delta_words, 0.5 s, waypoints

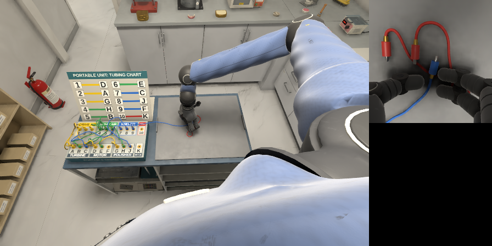R 17 890 534, 1 100 0, 57 -1 -82, 20, tips 0 -22 159, 15 21 160, -15 20 160. Base. Head -25 58. Camera 905, 0 85 52, 100 0 0

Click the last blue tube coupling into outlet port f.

R down 4 tipaway 0 close 4t500504500i500496500m500496500 B500500500 E501500
